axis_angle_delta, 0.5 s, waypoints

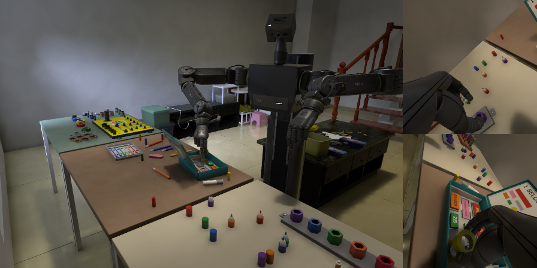R 480 -124 56, 0 0 -100, 79 61 1, 35, tips 12 16 104, 20 63 105, 5 63 105, -9 35 47, -18 35 43. L 550 330 217, 1 0 -100, -98 18 -1, 19, tips 12 -17 104, 13 -61 105, 5 -37 62, -8 -34 55, -18 -32 50. Base. Camera 1346 654 517, -70 -64 -31, -68 74 0

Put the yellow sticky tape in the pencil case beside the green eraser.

right position: -0.1 -0.3 -3.7; gripper: 2.0; thumb: 0.1 1.2 -0.2; index: -0.1 -0.6 -0.1; middle: 0.0 -0.6 -0.2; ring: 0.0 0.0 0.0; little: 0.1 -0.1 0.0
left position: 0.0 0.0 0.0; rotation: -0.28 0.68 0.68 0.4; gripper: 1.9; thumb: 0.0 -0.1 0.0; index: 0.0 0.0 0.0; middle: 0.0 0.0 -0.1; ring: 0.0 0.1 -0.1; little: 0.0 0.0 -0.1
base: 0.0 0.0 0.0
